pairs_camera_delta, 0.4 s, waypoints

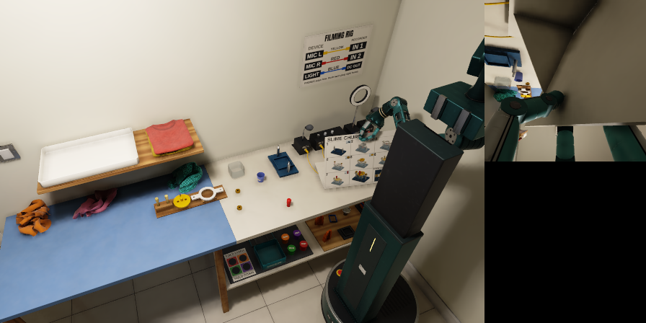R 634 -125 1784, -56 80 20, 18 35 -92, 0, tips 0 -11 152, 6 4 152, -4 2 151. Base. Camera 2196, -2 -73 -68

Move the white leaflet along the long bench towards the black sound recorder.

position x=-3 y=-7 z=+20 rotation rx=-3.2 ry=+0.4 rz=-0.4 grip=+29 thumb thumb_x=+0 thumb_y=+25 thumb_z=-15 index index_x=-28 index_y=-16 index_z=-24 middle middle_x=+28 middle_y=-16 middle_z=-25 | base forward=+0 left=+0 turn_left=+0.1
